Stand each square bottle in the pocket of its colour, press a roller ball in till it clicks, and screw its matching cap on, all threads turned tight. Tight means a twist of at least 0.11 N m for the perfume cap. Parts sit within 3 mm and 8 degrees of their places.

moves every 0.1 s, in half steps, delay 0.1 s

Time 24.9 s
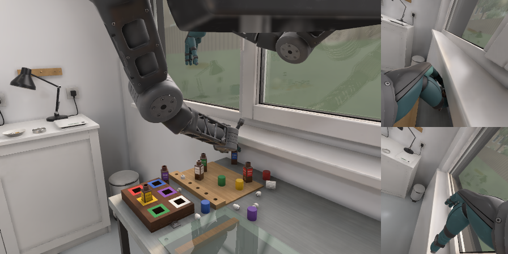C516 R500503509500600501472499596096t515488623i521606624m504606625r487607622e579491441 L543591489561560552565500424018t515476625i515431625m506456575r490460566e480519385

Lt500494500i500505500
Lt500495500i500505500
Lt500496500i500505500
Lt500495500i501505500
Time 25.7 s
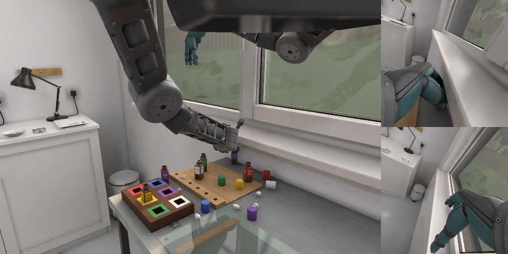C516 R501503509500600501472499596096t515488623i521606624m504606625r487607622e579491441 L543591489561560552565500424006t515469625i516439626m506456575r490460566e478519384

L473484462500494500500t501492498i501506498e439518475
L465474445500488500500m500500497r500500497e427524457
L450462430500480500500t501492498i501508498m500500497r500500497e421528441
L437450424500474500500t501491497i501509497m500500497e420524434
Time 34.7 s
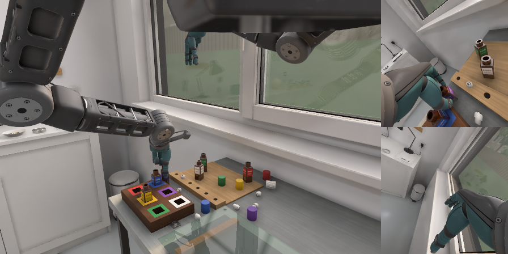C516 R500503509500600501472499596096t515488623i521606624m504606625r487607622e579491441 L475596449500600500520500402020t515477625i515428625m506457574r490460566e422513361

Lt500495500i500505500
Lt500495500i500505500
Lt500495500i500505500
Lt500499500i500501500
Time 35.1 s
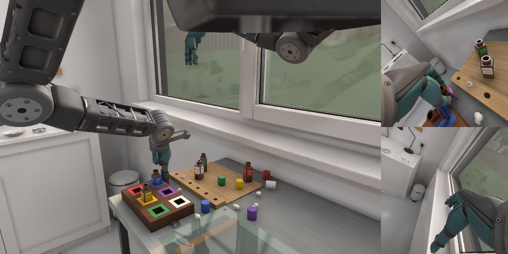C516 R500503509500600501472499596096t515488623i521606624m504606625r487607622e579491441 L475596449500600500520500402012t515472625i515432625m506457574r490460566e422513361

L500498500t501495498i501506498m500500499
L502488501t501489496i501511497m500500497r500500497
L504476502t502485495i502514496
L507460505t501486496m500500497r500500497
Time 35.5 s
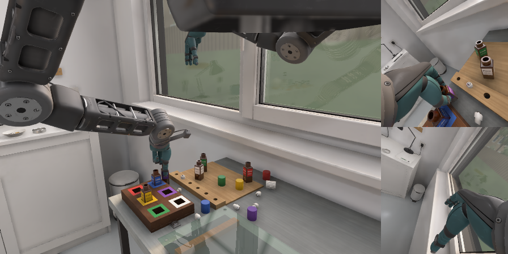C516 R501503509500600501472499596096t515488623i521606624m504606625r487607622e579491441 L475594449500600500520500402010t515470624i515434625m506457572r490460564e422513361

L507446505m500500497r500500497
L506436501500496500500m500500497r500500497
L503430488500490500500m500500497r500500497
L505428463500480500500e482488486
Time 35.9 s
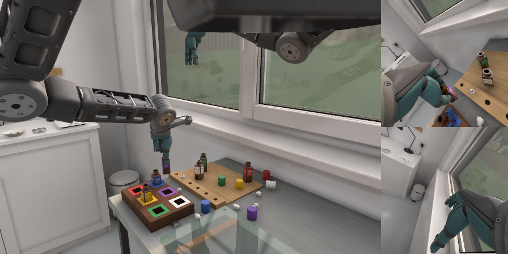C516 R500503509500600501472499596096t515488623i521606624m504606625r487607622e579491441 L476581449500600501523500403010t515470624i516434625m506456568r490460560e419510360

L507432433500470500500m500500497r500499497
L512458409498462499500
L513490396498460499500m500500497r500499498
L513528412499466502500
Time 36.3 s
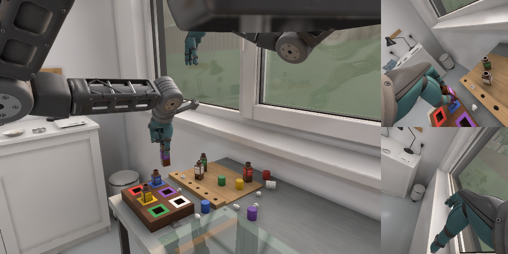C516 R500503509500600501472499596096t515488623i521606624m504606625r487607622e579491441 L478572432501600500546500411010t515470624i516434625m506456565r490459557e417511353

L508552436499474502500m500499498r500499499e518524473
L504556467499484502500
L501546487
L499532497m500499499r499499499
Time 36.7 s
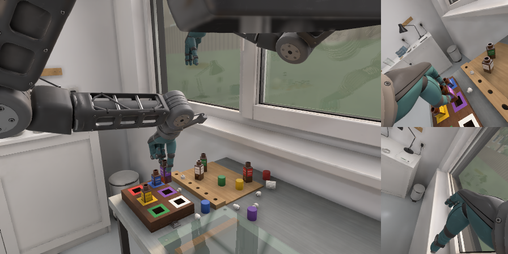C516 R501503509500600501472499596096t515488623i521606624m504606625r487607622e579491441 L479582423500600500557500418010t515470624i516434625m506455563r490458556e421515348

L501520498
L500510500
hold
hold
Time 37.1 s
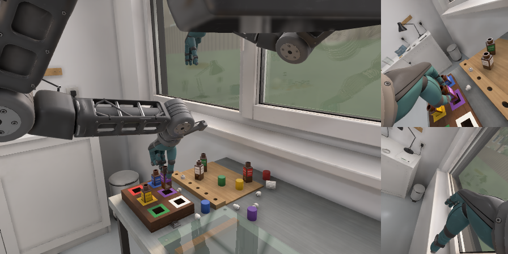C516 R501503509500600501472499596096t515488623i521606624m504606625r487607622e579491441 L479585423500600500557500418011t515470624i516434625m506455563r489457556e421516348

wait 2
L503500499
L503504497502498501500
L504508495
L502510496
L498512499
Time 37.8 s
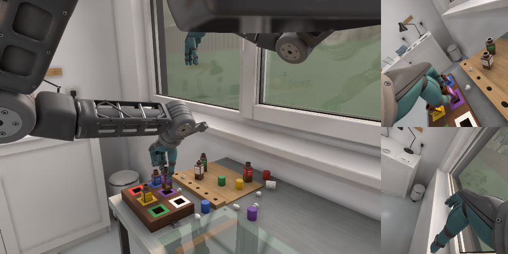C516 R501503509500600501472499596096t515488623i521606624m504606625r487607622e579491441 L480586422500600501557501418011t515470624i516434625m506455563r489457556e422516348

L497514501
L500514500
L502512501
hold
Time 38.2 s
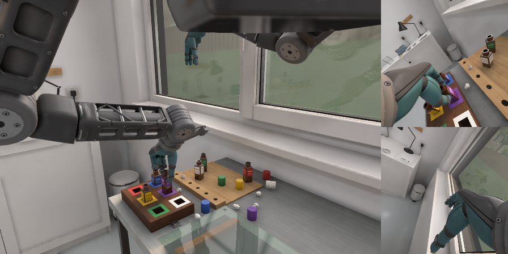C516 R501503509500600501472499596096t515488623i521606624m504606625r487607622e579491441 L480588422500600501557501418011t515470624i516434625m506455563r489457556e423517348

hold
hold
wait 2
L498508499
L500516500
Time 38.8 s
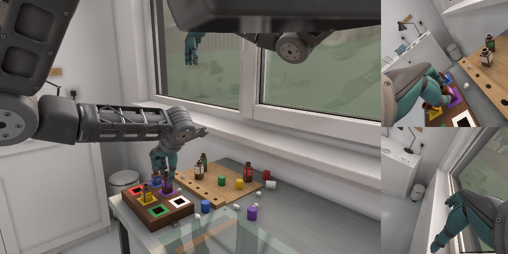C516 R500503509500600501472499596096t515488623i521606624m504606625r487607622e579491441 L480589423500600501557501418011t515470624i516434625m506455563r489457556e423517348

L500520500
L502520501
L500516500
L500508500
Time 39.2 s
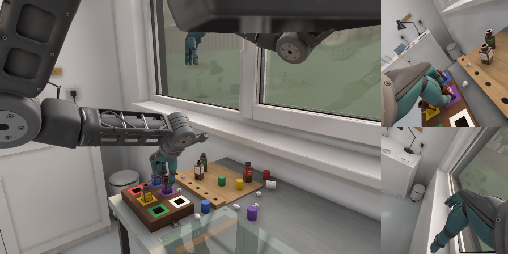C516 R500503509500600501472499596096t515488623i521606624m504606625r487607622e579491441 L479593423500600501557501418011t515470624i516434625m506455563r489457556e424518347

L500502500
hold
Lt502487496
hold
hold
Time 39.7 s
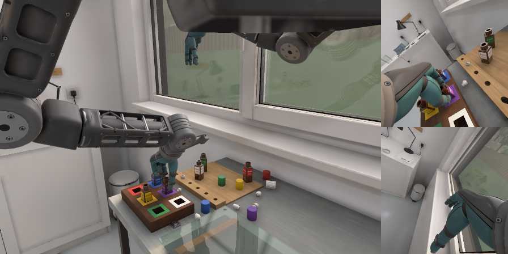C516 R500503509500600501472499596096t515488623i521606624m504606625r487607622e579491441 L480594422500600501557501418010t515469624i516434625m506455563r489457556e425518347

Lt501494498i501507498
Lt499500500i500501500
Lt500502500i500498500
Lt500504500i500496500
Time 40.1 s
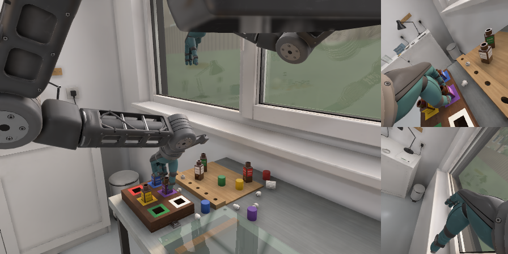C516 R501503509500600501472499596096t515488623i521606624m504606625r487607622e579491441 L480594422500600501557501418013t515471624i515433625m506455563r489457556e425518347

L500486500t500508500i500493500m500501503r500501502
L501470503t500508500m500501506r501502506e489488506
L510452517500510500500i500497500r501503507e486484518
L522442538500522500500t500502500m500500506r501502506
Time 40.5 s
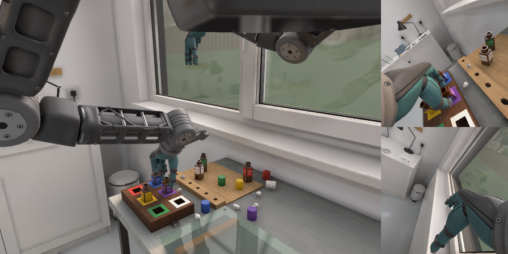C516 R500503508500600501472499596096t515488623i521606624m504606625r487607622e579491441 L480590423500600501557501418023t515479624i515426625m506456567r490459559e424517348

L544450569498532499500m500500505r500500505
L560464596499538497500m500501505
L572478615501538498500r500500502
L570488618500536500500e549498593
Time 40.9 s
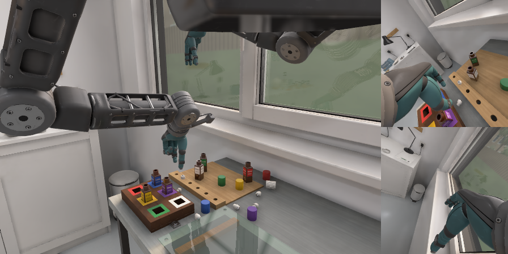C516 R501503509500600501472499596096t515488623i521606624m504606625r487607622e579491441 L490581438500600500536500407023t515480624i516426625m506456573r490459565e425516357

L569498616500536500500m500500501e555492594
L566500612500536500500e555486588
L558504596501532498500e551486573
L549504578501528498500
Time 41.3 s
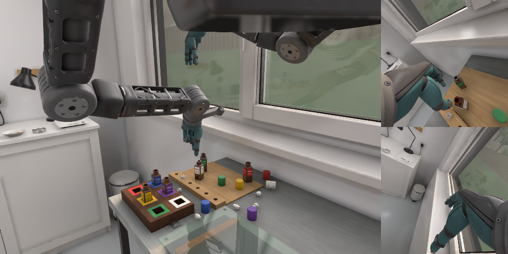C516 R501503509500600501472499596096t515488623i521606624m504606625r487607622e579491441 L505580464500600500509500400023t515480624i516426625m506457574r490460566e439514380

L532504551501520498500
L519504532500510500500
L507504514500504500500
hold
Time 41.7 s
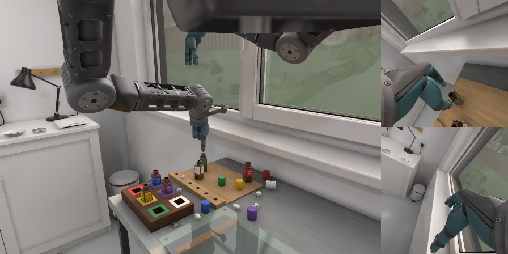C516 R501503509500600501472499596096t515488623i521606624m504606625r487607622e579491441 L510581472500600500499500400023t515480624i516426625m506457574r490460566e445512386

L500500500
hold
hold
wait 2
L501514498
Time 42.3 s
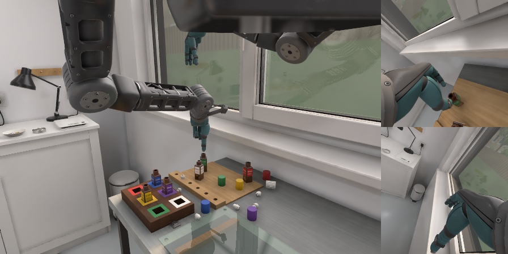C516 R500503509500600501472499596096t515488623i521606624m504606625r487607622e579491441 L511581472500600500499500400023t515480624i516426625m506457574r490460566e444512385

L501530498
L501548498
L503556499
L501550498
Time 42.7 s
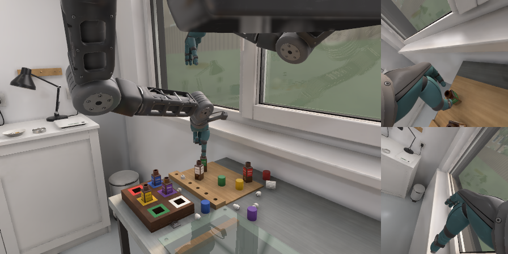C516 R500503509500600501472499596096t515488623i521606624m504606625r487607622e579491441 L511589472500600500499500400023t515480624i516426625m506457574r490460566e448515384

L500534500
L500516500
L500506500
hold
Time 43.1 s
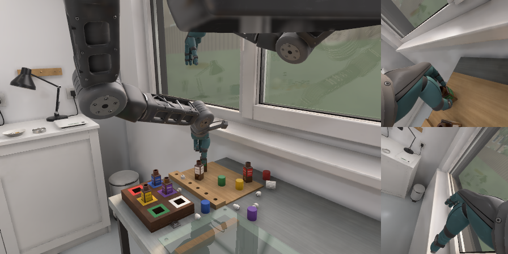C516 R501503509500600501472499596096t515488623i521606624m504606625r487607622e579491441 L511594471500600500499500400023t515480624i516426625m506457574r490460566e450516384

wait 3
Lt500496500i499504500
hold
Lt500496500
Lt500496500i500504500
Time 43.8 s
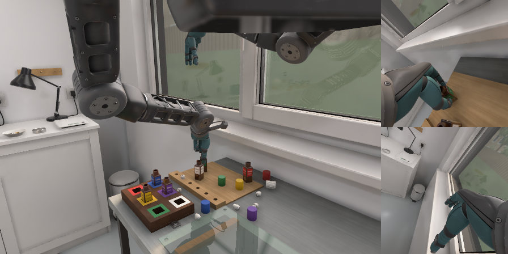C516 R500503509500600501472499596096t515488623i521606624m504606625r487607622e579491441 L511594471500600500499500400019t515477624i515429625m506457574r490460566e450516384

Li500504500
Lt500497500i500504500
Lt500497500i500504500
L500498500t500496500i500505500
L500488500t500501500i500501500
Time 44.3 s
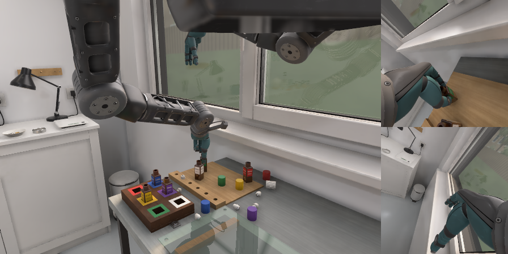C516 R500503509500600501472499596096t515488623i521606624m504606625r487607622e579491441 L511594471500600500499500400013t515473624i515434625m506457574r490460566e450516384

L500472500t500495499i501505499m500500499r500500499e485490504
L498450495500498500500t501489497i502510497m500500497r500500497e473486501
L493430486500494500500t501485496i502513496e465486495
L483416464500484500500t501487496m500500497r500500497e453492482
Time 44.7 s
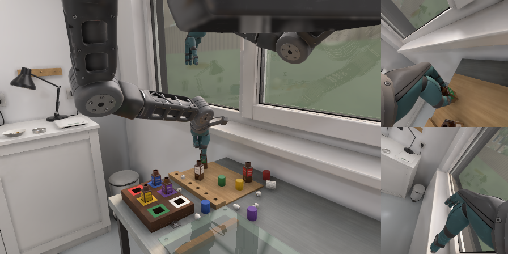C516 R501503509500600501472499596096t515488623i521606624m504606625r487607622e579491441 L510587471500600500500500400011t515472624i516435625m506457572r490460564e445514384

L473410442500478500500t501486496i502514496m500500497r500500497e444494469
L462420418498476499500m500500497
R500500500 L455434404498474499500m500500497r500500497
L449454392499474502500m500500497r500499497
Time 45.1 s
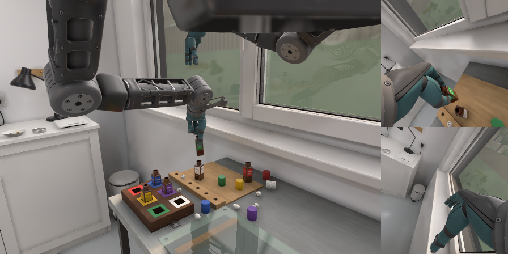C516 R501503509500600501472499596096t515488623i521606624m504606625r487607622e579491441 L504570458501600501515500401010t515471624i516435625m507456569r490460561e433513375

L448468385499476502500
L447484383497476501500m500500497r500499498e444494423
L445496382498476499500e445488421
L445508382500476500500m500500497r500499498e451486417
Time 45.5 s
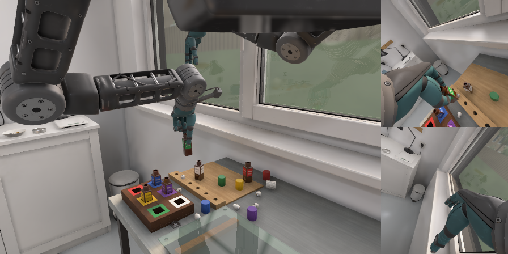C516 R501503509500600501472499596096t515488623i521606624m504606625r487607622e579491441 L494564438501600500530500405010t515471624i516435625m507456566r490459558e424513363

L445518382499476502500e457484413
L448532385497474501500e465482415
L453546394498474499500t502486496m500498499r499499499e473482423
L460558412500478500500
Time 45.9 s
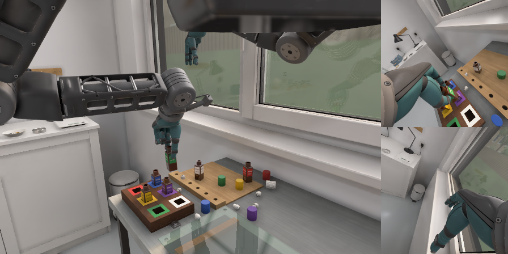C516 R501503509500600501472499596096t515488623i521606624m504606625r487607622e579491441 L481568411501600500549500413010t515471624i516435625m507456563r490458556e413508342

L469564432499484502500
L481560459499490502500
L491552481
L496536494
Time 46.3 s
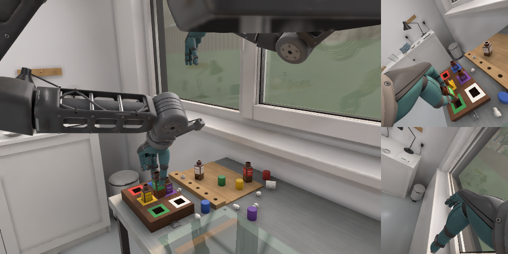C516 R501503509500600500472499596096t515488623i521606624m504606625r487607622e579491441 L476579399500600500557500418011t516471624i516435625m507455562r489457555e412508335

L499522497
L500510500
hold
hold
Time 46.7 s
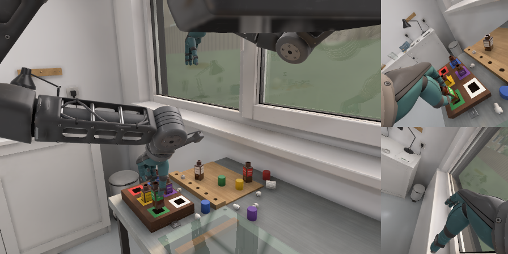C516 R501503509500600501472499596096t515488623i521606624m504606625r487607622e579491441 L475585398500600500557500418011t516471624i516435625m507455562r489457555e413509335

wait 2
L502500501499500502500
L502502501496500505500
L502506501
L500510500
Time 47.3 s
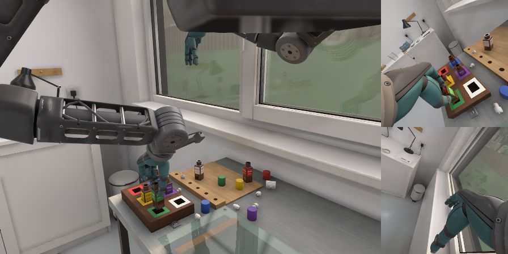C516 R501503509500600501472499596096t515488623i521606624m504606625r487607622e579491441 L476585399499600499557500418011t516471624i516435625m507455562r489457555e414510335

L498516499
L499520497
L500524500e504504506
L500524500
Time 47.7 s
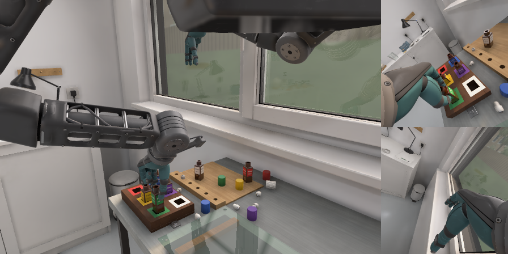C516 R501503509500600501472499596096t515488623i521606624m504606625r487607622e579491441 L476589398498600498557500418011t516471624i516435625m507455562r489457555e415511336

L500522500
L501520498
L500514500
L500510500
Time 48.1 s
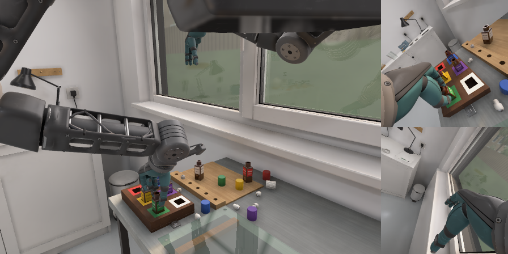C516 R501503509500600501472499596096t515488623i521606624m504606625r487607622e579491441 L476593398498600498557500418011t516471624i516435625m507455562r489457555e416512336

L500504500
hold
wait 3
L500502500500498500500t501493498i501507498
Lt499500500i500501500
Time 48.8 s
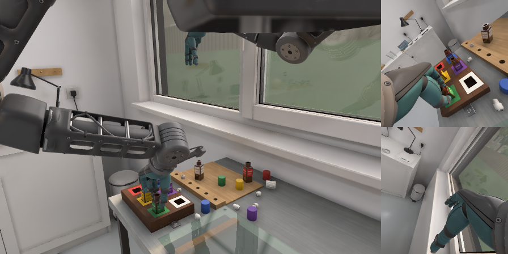C516 R501503509500600501472499596096t515488623i521606624m504606625r487607622e579491441 L476594398498600498558500418011t516471624i516435625m507455562r489457555e416512336

Lt500502500i500498500
L500500500t500504500i500495500
L500488500t500506500i500492500m500501503r500501503
L501474503t500507500m500501506r501502506
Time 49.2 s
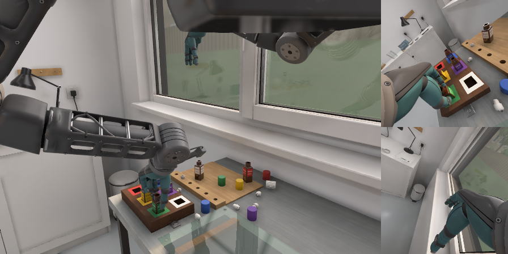C516 R501503509500600501472499596096t515488623i521606624m504606625r487607622e579491441 L476594398498600498558500419016t515475624i516432625m507455563r489457555e417512336

L505456513500496500500t500504500r501502508
L514446528502492501500m500500506
L533450560503484499500m500500505r500501505e531526544
L546462588501480498500m500501505
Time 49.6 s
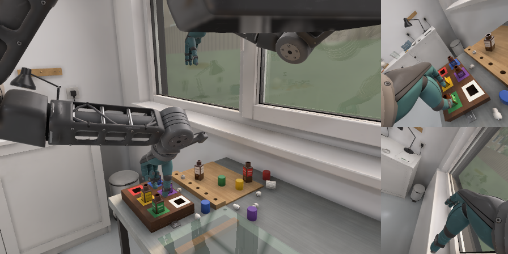C516 R500503509500600501472499596096t515488623i521606624m504606625r487607622e579491441 L477585402498600499561500421024t515480624i516426625m507456570r490459563e416512337

L557476608501478498500r500500502
L558486611500480500500
L558494611500480500500e590534588
L557498615501482498500e591522590
